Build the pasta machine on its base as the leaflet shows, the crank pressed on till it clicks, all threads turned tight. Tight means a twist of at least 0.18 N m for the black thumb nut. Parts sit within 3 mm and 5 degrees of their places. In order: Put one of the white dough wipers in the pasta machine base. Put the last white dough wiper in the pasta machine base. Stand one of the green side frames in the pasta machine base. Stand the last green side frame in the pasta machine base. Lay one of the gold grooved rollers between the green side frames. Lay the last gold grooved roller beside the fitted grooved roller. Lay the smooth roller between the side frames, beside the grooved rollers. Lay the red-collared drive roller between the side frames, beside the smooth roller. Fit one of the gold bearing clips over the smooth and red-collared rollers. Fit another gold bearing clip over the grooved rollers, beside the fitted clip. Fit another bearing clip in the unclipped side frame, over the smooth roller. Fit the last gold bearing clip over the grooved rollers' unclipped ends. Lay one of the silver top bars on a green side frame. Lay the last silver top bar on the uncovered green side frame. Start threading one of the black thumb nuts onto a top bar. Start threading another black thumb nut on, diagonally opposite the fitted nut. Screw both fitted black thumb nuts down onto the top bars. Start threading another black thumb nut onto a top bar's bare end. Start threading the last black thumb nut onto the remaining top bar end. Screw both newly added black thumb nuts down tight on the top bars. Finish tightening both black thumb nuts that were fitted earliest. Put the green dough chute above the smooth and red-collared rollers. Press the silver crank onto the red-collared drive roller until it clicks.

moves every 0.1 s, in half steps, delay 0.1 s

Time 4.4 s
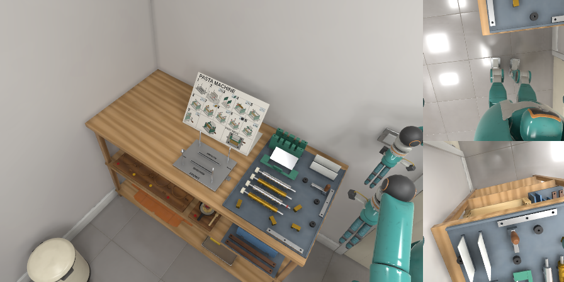C551 R689745415500600500431500428126t500425646i512574647m488574647e762677406 L631715343499600500569501572126t500575645i512426647m488426647e609677275

hold
R501490498 L504492498e481518513
R503476497502500501500e506482492 L507476495502500501500e458542538
R501468498e508476494 L504468495e456552552
R499480502e500482500 L496480502e472540542
R497502503498500499500e491496508 L494502508497500497500e485526527
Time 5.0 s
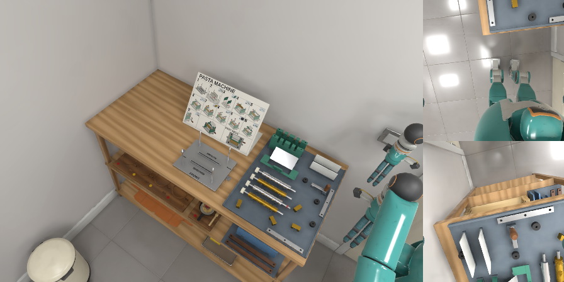C551 R689740415500600501431500428126t500425646i512574647m488574647e763673405 L631709342498600501569500572126t500575645i512426647m488426647e602686283

R497510503 L495508506
R499504502498500499500
L501498498
hold
hold
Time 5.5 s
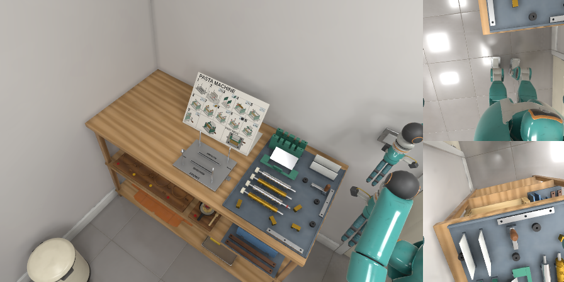C551 R689741415501600499431500428126t500425646i512574647m488574647e762673406 L631710343499600500569501572126t500575645i512426647m488426647e601687284

B501502499
B501504498
B502508498
B503511497
B504514495
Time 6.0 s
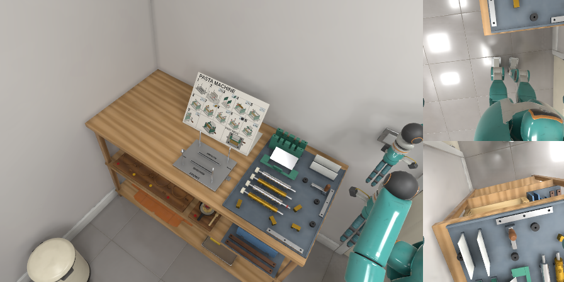C551 R687741414500600499431500428126t500425646i512574647m488574647e761673405 L629710342499600500570501572126t500575645i512426647m488426647e599687284

B505516494
B506519493
B507522493
B508524492
B509527491
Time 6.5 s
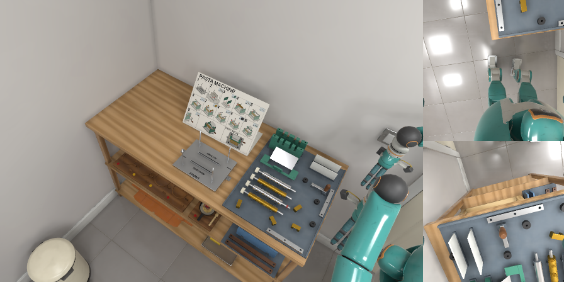C551 R681741410500600499429500430126t500425646i512574647m488574647e755673399 L621710339499600500571501570126t500575645i512426647m488426647e590687282

B509529490
B509531489
B510533489
B511534488
B512535488
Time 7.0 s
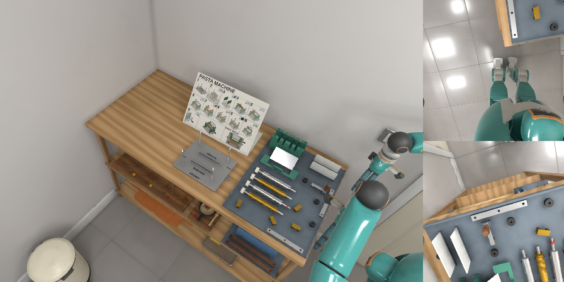C551 R670741403500600499426500433126t500425646i512574647m488574647e743673389 L607710335499600500574501567126t500575645i512426647m488426647e575687279

B512537487
B512538487
B512539487
B512539487
B512540486
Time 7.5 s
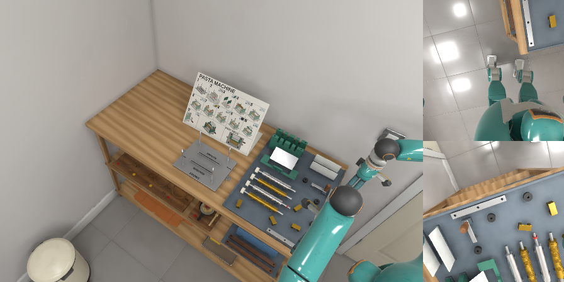C551 R654741394500600499423500437126t500425646i512574647m488574647e725673376 L587710330499600500578501563126t500575645i512426647m488426647e551687275

B513540486
B513540486
B513539487
B512539487
B512538487
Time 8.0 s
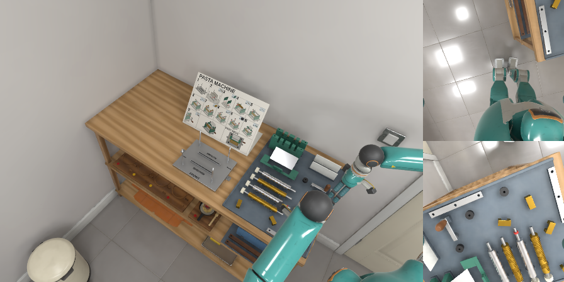C551 R638741387500600499419500441126t500425646i512574647m488574647e709673365 L568710326499600500581501559126t500575645i512426647m488426647e529687273

B512537487
B511535487
B510534488
B510533489
B510531490
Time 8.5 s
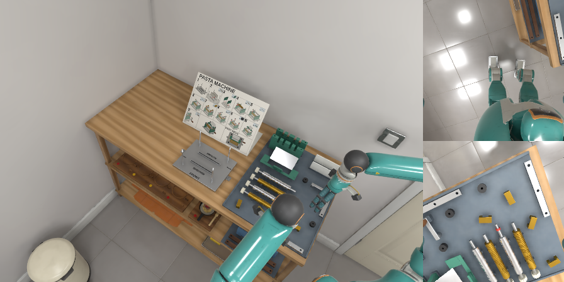C551 R626741381500600499417500444126t500425646i512574647m488574647e697673358 L554710324499600500583501556126t500575645i512426647m488426647e514687273

B509529490
B509527491
B508524491
B507522492
B506519493
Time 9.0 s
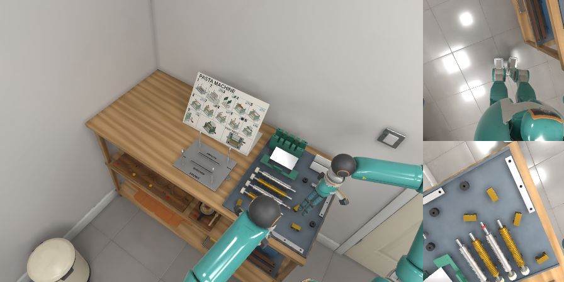C551 R615741377500600499415500447126t500425646i512574647m488574647e685673351 L541710322499600500585501553126t500575645i512426647m488426647e499687273

B505516495
B504513496
B503511496
B502508497
B501505499
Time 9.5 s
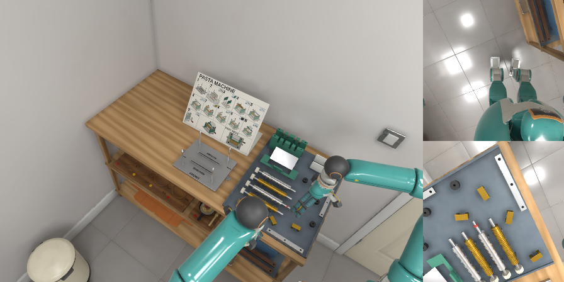C551 R609741375500600499414500449126t500425646i512574647m488574647e678673347 L534710321499600500586501551126t500575645i512426647m488426647e490687273

B501502500
B505502500
B513506500
B522511500
B531515500
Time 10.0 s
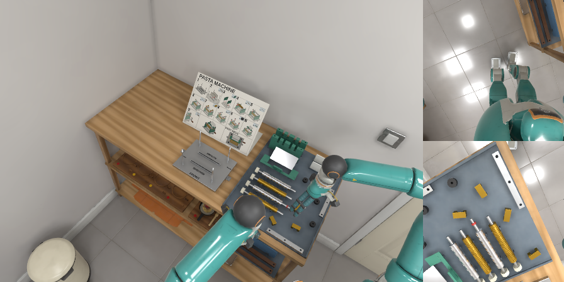C551 R606741377500600500414500449126t500425646i512574647m488574647e675673348 L531710323499600500586501551126t500575645i512426647m488426647e487687274

B539518500
B545522500
B551525500
B555527500
B560528500
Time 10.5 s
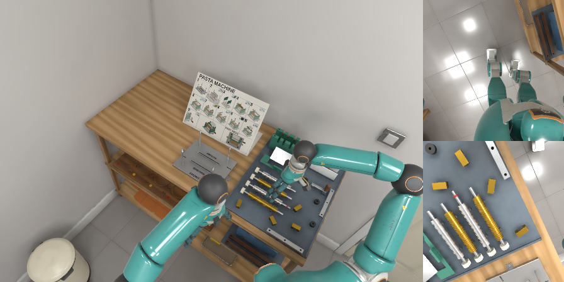C551 R584741391500600499414500449126t500425646i512574647m488574647e655673361 L509710337499600500586501551126t500575645i512426647m488426647e467687287

B562530500
B563530500
B563530500
B561530500
B559529500
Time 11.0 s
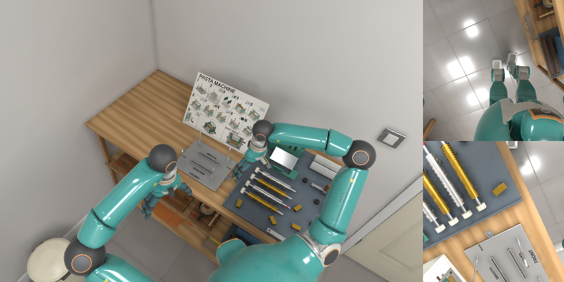C551 R553741412500600499414500449126t500425646i512574647m488574647e624673381 L478710358499600500586501551126t500575645i512426647m488426647e437687308

B555527500
B551524500
B544521500
B537518500
B529514500
